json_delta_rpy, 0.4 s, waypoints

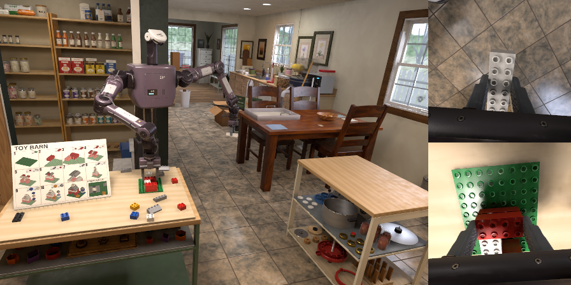R 511 -188 58, 0 0 -100, 28 96 0, 62. L 66 674 81, 0 0 -100, -58 82 0, 30. Base. Camera 1887 -662 789, -79 51 -33, 52 85 5

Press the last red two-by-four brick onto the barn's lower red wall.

{"right": {"position": {"x": -0.9, "y": -0.4, "z": -15.2}, "grip": 0.48}, "left": {"position": {"x": 0.6, "y": 0.0, "z": -0.1}, "grip": 0.00}}
